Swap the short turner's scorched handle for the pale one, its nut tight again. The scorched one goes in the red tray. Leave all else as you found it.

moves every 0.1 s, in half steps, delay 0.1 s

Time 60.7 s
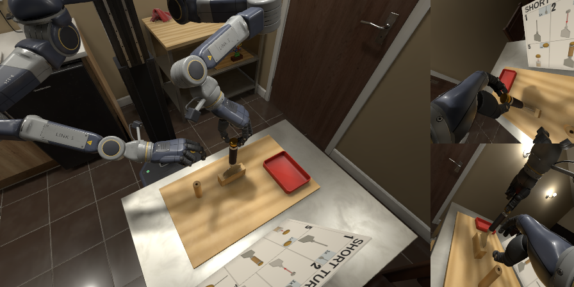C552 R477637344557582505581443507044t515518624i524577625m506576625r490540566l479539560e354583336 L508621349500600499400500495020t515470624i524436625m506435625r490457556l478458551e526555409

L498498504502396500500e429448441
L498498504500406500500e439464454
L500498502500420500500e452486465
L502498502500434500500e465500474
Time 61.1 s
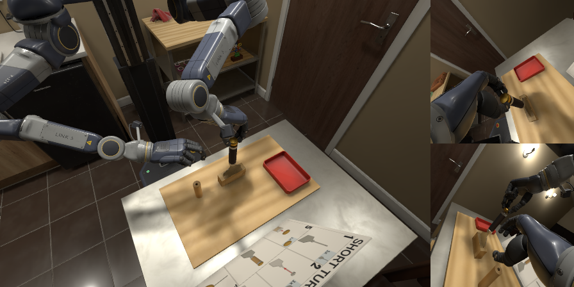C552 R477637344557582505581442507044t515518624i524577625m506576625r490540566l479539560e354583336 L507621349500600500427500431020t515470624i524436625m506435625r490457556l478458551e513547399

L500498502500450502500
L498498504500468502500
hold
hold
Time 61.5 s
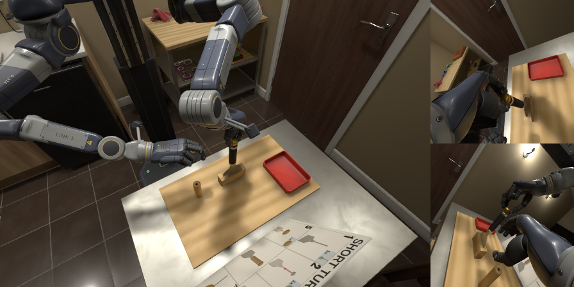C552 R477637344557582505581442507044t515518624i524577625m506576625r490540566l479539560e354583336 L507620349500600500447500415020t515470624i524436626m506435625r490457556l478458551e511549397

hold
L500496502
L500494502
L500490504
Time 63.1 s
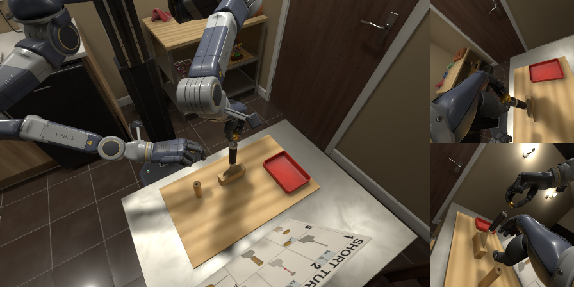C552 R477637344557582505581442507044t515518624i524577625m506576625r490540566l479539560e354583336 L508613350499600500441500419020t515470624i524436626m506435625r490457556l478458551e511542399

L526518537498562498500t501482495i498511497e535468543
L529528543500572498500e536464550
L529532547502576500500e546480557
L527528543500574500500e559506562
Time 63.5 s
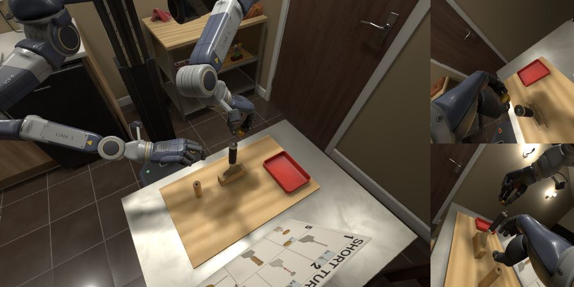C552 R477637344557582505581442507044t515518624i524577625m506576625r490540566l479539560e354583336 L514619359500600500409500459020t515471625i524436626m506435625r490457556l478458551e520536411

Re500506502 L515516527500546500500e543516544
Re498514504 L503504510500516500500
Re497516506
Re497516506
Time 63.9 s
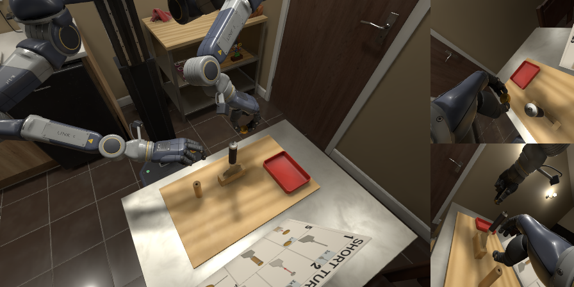C552 R477637344557582505582443508044t515518624i524577625m506576625r490540566l479539560e354586337 L516621362500600500402500479020t515471625i524436626m506435625r490457556l478458551e525537416

Re497516506 L498500502
Re497518506
Re497520508
Re497520508
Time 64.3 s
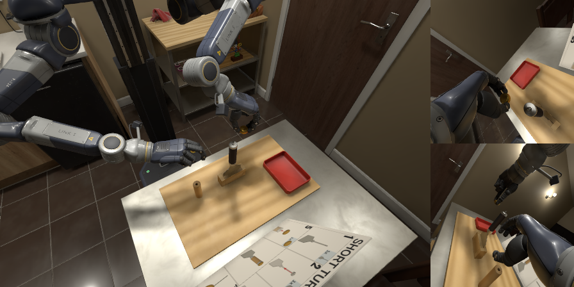C552 R477637344557582505581443508044t515518624i524577625m506576625r490540566l479539560e352589339 L516621362500600500402500479020t515471625i524436626m506435625r490457556l478458551e525537416

Re497522510
Re497522510
Re497526512
Re498530514
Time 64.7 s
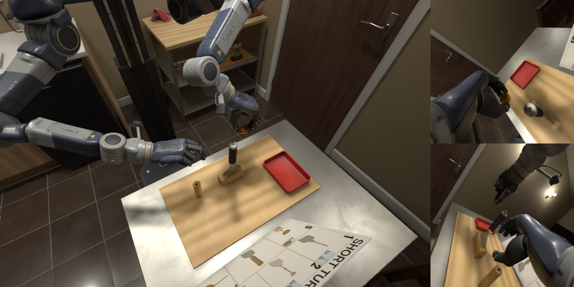C552 R477637344557582505582443507044t515518624i524577625m506576625r490540566l479539560e351594341 L516621362500600500402500479020t515471625i524436626m506435625r490457556l478458551e525537416

R500498504e498534518
Re498538522
Re499542526
Re501548530
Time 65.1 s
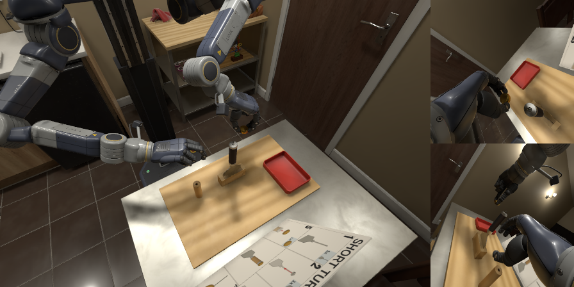C552 R477637344557582505582443507044t515518624i524577625m506576625r490540566l479539560e350602346 L516621362500600500402500479020t515471625i524436626m506435625r490457556l478458551e525537416

Re504554536
Re509560541
Re513562547
R500498504e520562552
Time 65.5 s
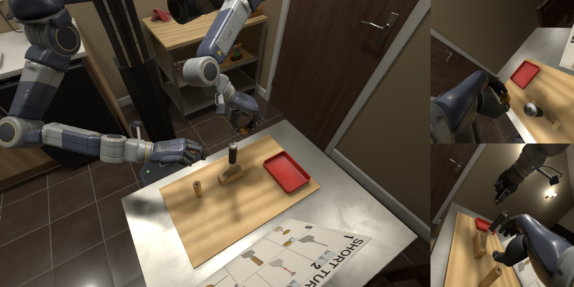C552 R477637344557582505582443507044t515518624i524577625m506576625r490540566l479539560e352615355 L516621362500600500402500479020t515471625i524436626m506435625r490457556l478458551e525537416

Re526560556
Re532558557
Re536552556
Re540546556
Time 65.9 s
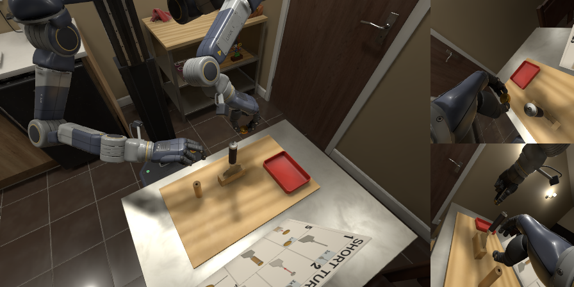C552 R477637344557582505582443507044t515518624i524577625m506576625r490540566l479539560e358627368 L516621362500600500402500479020t515471625i524436626m506435625r490457556l478458551e525537416

Re544538552
R500496502e536524534 L505506510500516500500e514508515
R502488502500500504500e518506502 L517520526500546500500e540514550
R506472503499500508500 L526534539500570500500e564538586
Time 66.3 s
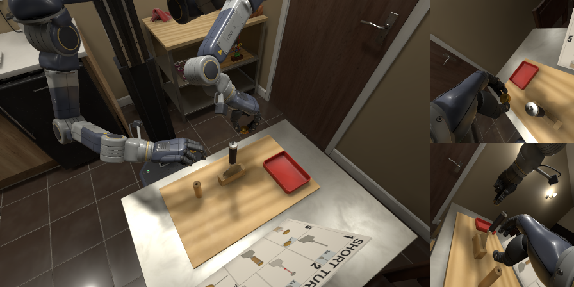C552 R477637344556583505582444507044t515518624i524577625m506576625r490540566l479539560e365633375 L518624364500600500400500495020t515471625i524436626m506435625r490457556l478458551e529539421

R513454505498502514500 L531542543498580500500e570556609
R519436504498502522500 L532554539498580500500e559560614
R523420504499504528500 L532568533498578500500e537546605
R533416505497506532500 L527580525500574500500e524536588
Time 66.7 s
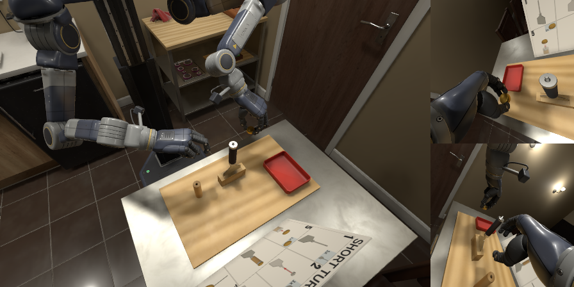C552 R480624344542591503590458506044t515518624i524577625m506576625r490540566l479539560e369623357 L525636372500600500414500552020t515471625i524436626m506435625r490457556l478458551e541550444

R551422507498506536500e591398398 L522586516500564500500e514538559
R566440511498506536500e631430448 L519586508498550500500e510542535
R574470516497506532500e649476504 L517582506498540500500e506544519
R572498518499504526500e632494530 L513574507500530500500
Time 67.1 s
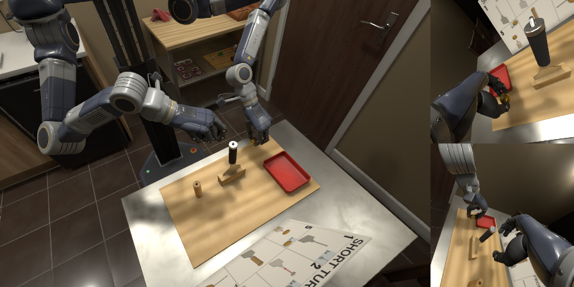C552 R493612346517599500599483503044t515518624i524577625m506576625r490540566l479539560e394608345 L530654374500600500442500581020t515471625i524436626m506435625r490457556l478458551e544558454

R562508517500502522500e602488531 L509564505500518500500
R548510513498502516500e575482524 L502556502500510500500
R535508510497502512500e554482518 L498548500
R525506507499502508500e538484512 L496538500t503482494i497511496
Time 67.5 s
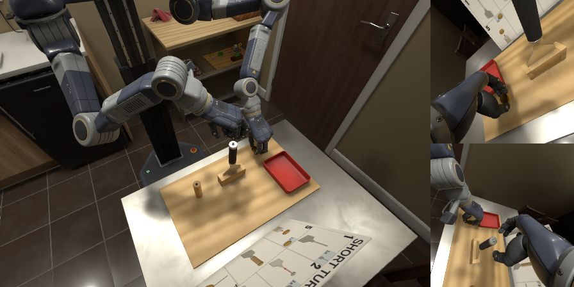C552 R505614349503600500600497501044t515518624i524577625m506576625r490540566l479539560e412605351 L531667374500600500450500587020t515471625i524436626m506435625r490457556l478458551e544567454

R515502504499502506500e525488507 L498530500
R506500503 L498522500
R502500502 L498512500
R498500500 L498506500
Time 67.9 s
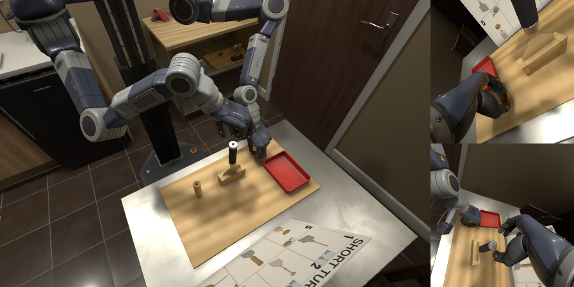C552 R508614349500600500600500500044t515518624i524577625m506576625r490540566l479539560e416603352 L531673374500600500450500587020t516471624i523435625m506436625r490457556l478458551e544573454

hold
hold
hold
Lt500482495
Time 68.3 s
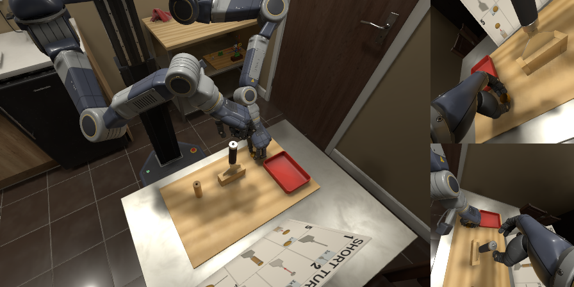C552 R507615349500600500600500500044t515518624i524577625m506576625r490540566l479539560e415603352 L531673374500600500450500586020t516471624i523435625m506436625r490457556l478458551e544573454

hold
R494498501 L496498500
hold
hold
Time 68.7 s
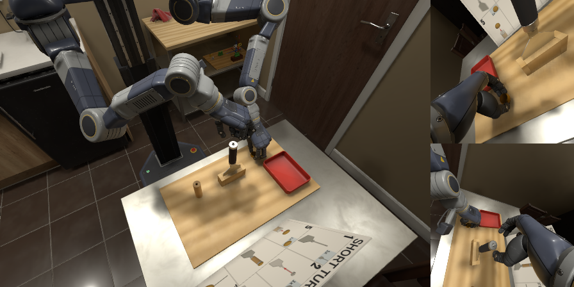C552 R507615349500600500600500500044t515518624i524577625m506576625r490540566l479539560e415603352 L531673374500600500450500586020t515471625i523436625m506436625r490457556l478458551e544573454

hold
R498506500t500504500i500498500m500499500 Lt501490498i500506499m500504499
R498516498t501518497i499491499m500492498r500501498l500500498 Lt500499500i500501500m500501500
R496528496t500507500i500497500m500497500r500500499l501500500 Lt500501500i500499500m500499500
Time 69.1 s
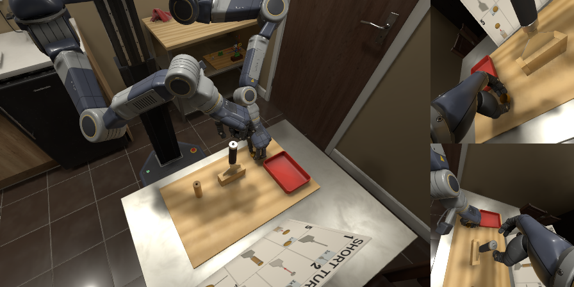C552 R507616349500600500600500500036t515523624i523574625m506574625r490540566l479539559e415604352 L531673374500600500450500586022t514472625i524435626m506435625r490457556l478458551e544573454

R496534496t501520495i499490498m500490497r500500498l500500498 L496498500500502498500t500502500i499497500m500497500
R496534500t499491501i501503500m500502501r500500501l500500501 L496490500t500503500i499496500m500496500
R496528502t499490502 L498482500500498500500t500507500i500493500m500493500r500501502l500501501
R496520502 L498468500t500510500i501490500m500490500r500502504l500501504
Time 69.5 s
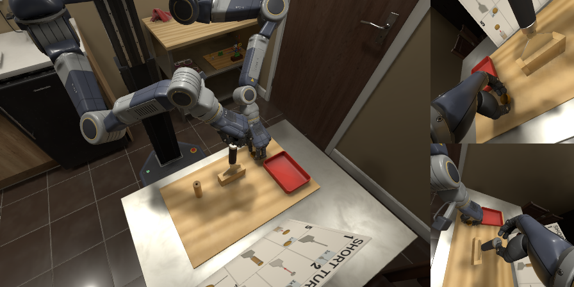C552 R507624349500600500600500500031t515526623i524572625m506571625r490540565l478539559e413608353 L531671374500600500450500586030t514476625i523431626m506431625r490457556l478459551e544572454

R498510500i500502501 L498460502r500501503l501502506
L498462502r500501506
R496500500 L496468500l500500502
L498476500l500500502e500478496
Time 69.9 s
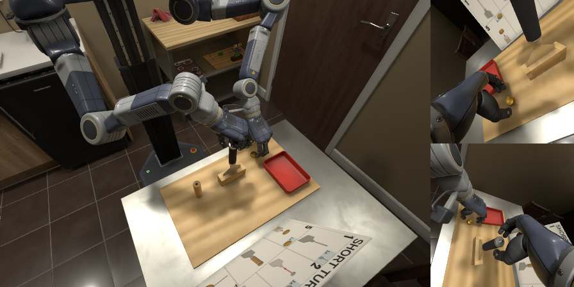C552 R507625349500600500600500500038t514521625i524574626m506573625r490540566l478539559e412608354 L531664374500600500449500586046t514484625i524423626m506423625r490459562l478460557e544565455

L498484500r500500502l501501502e499480492
Lr500500502l501501503
Lr500500502
hold
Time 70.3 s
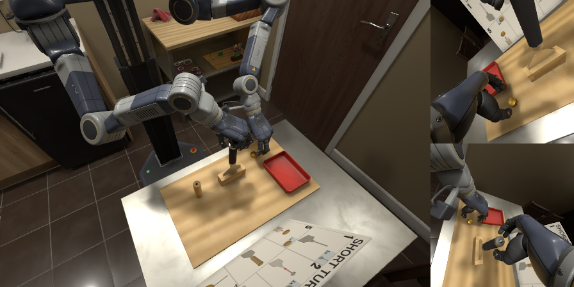C552 R507625348500600500600500500038t514521625i524574626m506573625r490540566l478539559e412609354 L531662374500600500449500586047t514484625i524423626m506423625r490459565l479461559e544563454

hold
Rt501506500i500495500m500496501
Rt501507500i500494500
Rt500507500i500494500m500495500
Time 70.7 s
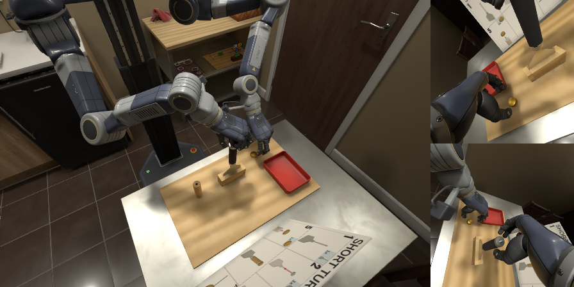C552 R507625348500600500600500500030t515525625i524570626m506570626r490540566l478539559e412608354 L531662374500600500449500586047t514484625i524423626m506423625r490459566l479461560e544563454

Rt500506500i500494500m500494500
Rt500505500i500494500m500494500
Rt500500499i500498500m500494500
Rt500504499i500497499m500498499
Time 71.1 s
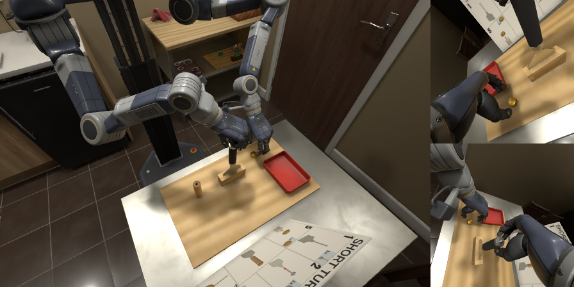C552 R507625348500600500600500500022t515528625i524565626m506565626r490540566l478539559e412608354 L531662374500600500449500586047t514484625i524423626m506423625r490459566l479461560e544563454

Rt501509497i499496498m500498498r500500499l500500499
Rt501512497m500498498r500500497l501500497
Ri499496499
Rt501509498i499495499m500496499r500500497l501501497
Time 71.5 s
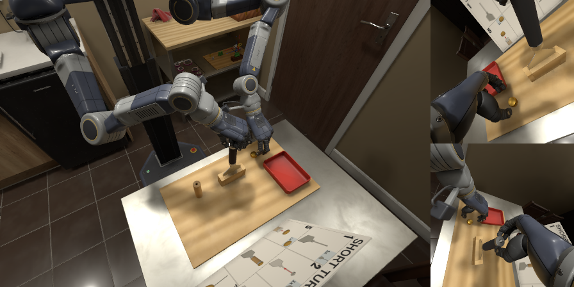C552 R507625348500600500600500500021t515530624i524566625m506565625r490540563l479539557e412609354 L531662374500600500449500586047t514484625i524423626m506423625r490459566l479461560e544563454

Ri499494499r500500497l501500498
Rl500500498
Rr500500497l500500498
hold
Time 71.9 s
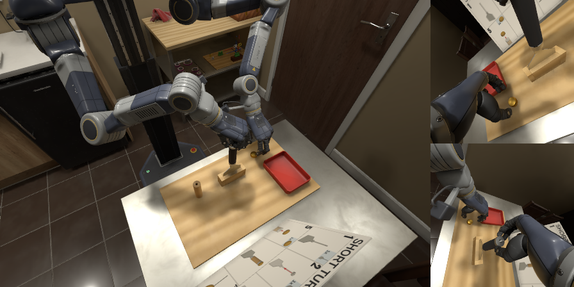C552 R507625348500600500600500500020t515530624i524565626m506565625r490540560l479540554e412609354 L531662374500600500449500586047t514484625i524423626m506423625r490459566l479461560e544563454

Rr500501497l500501498 L498498502498500500500
R498492502 L498492504496500502500
R498484502 L499486506493498507500
R496476502r499501499l500501499 L499474510486496516500
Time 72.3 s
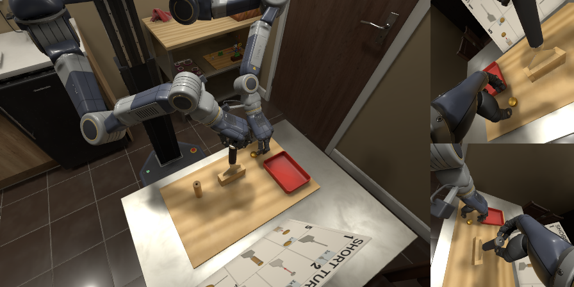C552 R507624349500600500600500500020t515530624i524565626m506565625r490541558l479541552e413608353 L531660374498600497449501586047t514484625i524423626m506423625r490459566l479461560e544563457

R496472500 L500464514478494522500
R498462500 L504452516471490529500r500501500
R492456499 L502446518466490536500
R468458487502498500500r500501499 L497450512464490540500
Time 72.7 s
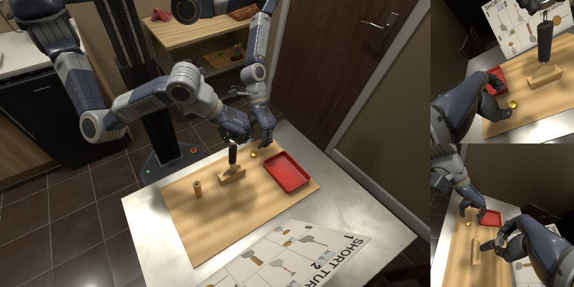C552 R507616348500600499600500500020t515530624i524565626m506565625r490542557l478541552e414604352 L531651377477594476443507582047t514484625i524423626m506423625r490460566l479461560e542563476

R441470472502496500500 L490458505462488540500
R419486458500496500500 L485468496462488540500
R408502454500496500500 L483476488462488540500
R404508452500494500500t501510497i499494498m500496498l500500499 L480484482462488540500
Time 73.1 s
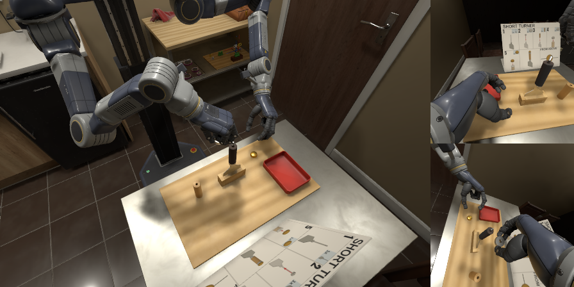C552 R491613340500600500600500503020t515530624i524565626m506565625r490542556l478542552e404607348 L528643375454573449433510574047t514484625i524423626m506423625r490460566l479461560e537573489

R406510454t501512497i499493498m500495498 L476490480462488540500
R413510457500496502500 L476494479462488540500
R419508460502494502500 L475496477464490540500
R428506464 L475498477468490536500
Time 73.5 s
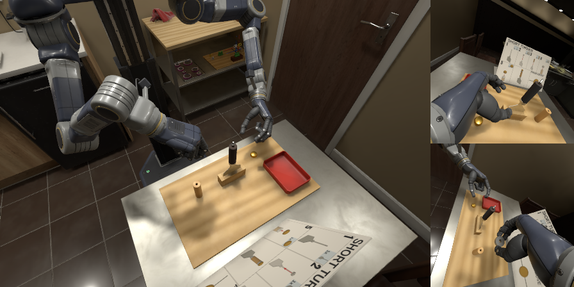C552 R472615331500600500600500507020t515530624i524565625m506564625r490542556l478542551e391612348 L523640369442539428424507565047t514484625i524423626m506423625r490460566l479461560e530591493

R438506468500498500500t501508498i499495499m500497499 L475498477469490531500
R451504477500498500500 L478498480473492527500e463570490
R462502484500498500500 L480498486478494522500
R475500489 L485498490484494518500
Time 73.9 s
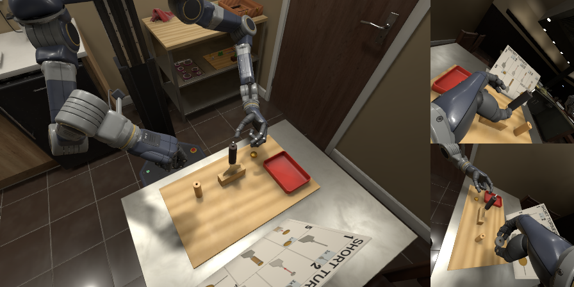C552 R461616325501600500600499508020t515530624i524565626m506565625r490542556l478542551e384614348 L518638364441511420419503559047t514484625i524423626m506423625r490460566l479461560e522606492

R483500494500498502500 L487498491488496515500
R492500497 L491498493491498511500
L493498495494498505500
hold
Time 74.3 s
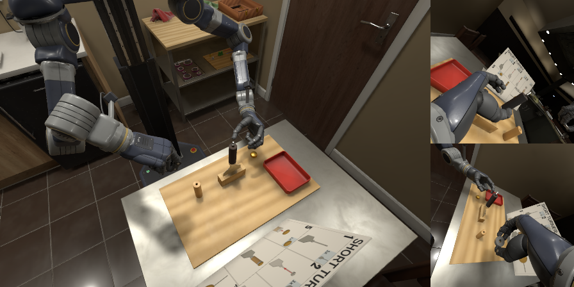C552 R459617324500600500600500509020t515530624i524565626m506565625r490542556l478542551e383614348 L517638362443500418418501557047t514484625i524423626m506423625r490460566l479461560e519611490

L498498502498500500500
hold
hold
hold
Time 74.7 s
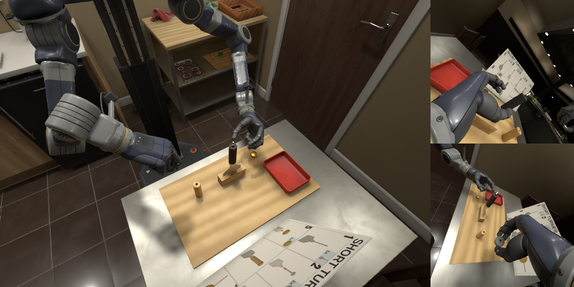C552 R460617324500600500600500509020t515530624i524565626m506565625r490542556l478542551e383614348 L517638362443499418418501557047t514484625i524423626m506423625r490460566l479461560e519611490

L491500491t501497499i500501500m500501500
L484500482502500502500t501491498i500504499m500504499r500500499l500499499
L474500469t501497500i500502500m500501500r500499500l500499500
L469500457t501492499i500504499m500504499r500499499l500500499
